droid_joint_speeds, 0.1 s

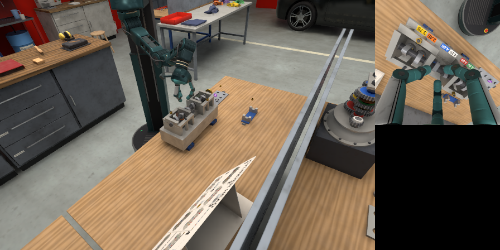R joints -43 64 61 -39 -105 -127, 550 347 232, 0 0 -100, -89 46 0, 32, tips 0 -24 152, 21 12 152, -21 12 153. Torso joints 650. Base. Camera 1432 464 799, -76 -9 -65, -7 100 -6

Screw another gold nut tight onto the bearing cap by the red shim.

[-0.02, 0.00, -0.01, -0.01, -0.01, 0.01, 0.79, 0.000, 0.000, 0.000, 0.000, 0.000, 0.000, 0.000, 0.000, 0.000, 0.000, -0.074, -0.001, 0.33]
